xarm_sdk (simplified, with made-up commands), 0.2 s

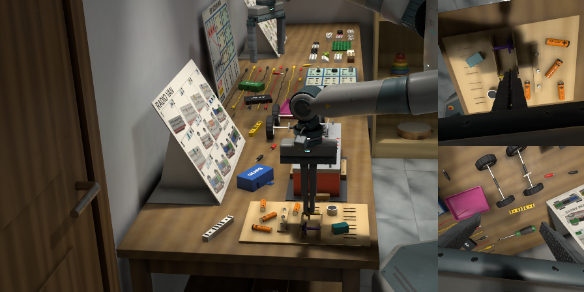R 574 -320 258, 0 0 -100, 82 58 0, 128. L 657 390 52, 0 1 -100, 94 -35 0, 3. Base. Camera 1076 1739 760, -14 -92 -36, -98 18 -6
right.set_servo_cartesian([573.7, -320.3, 258.2, -179.9, -0.2, 125.2])
right.set_gripper_position(850)
left.set_servo_cartesian([656.6, 389.7, 52.0, -179.9, -0.4, 69.5])
left.set_gripper_position(18)
base.move(0.0, 0.0, 0.0)

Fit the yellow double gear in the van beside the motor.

right.set_servo_cartesian([573.4, -320.5, 258.4, -180.0, -0.2, 125.2])
left.set_servo_cartesian([648.3, 368.0, 92.1, -180.1, -0.3, 69.5])
left.set_gripper_position(0)
base.move(-0.1, 0.0, 0.0)
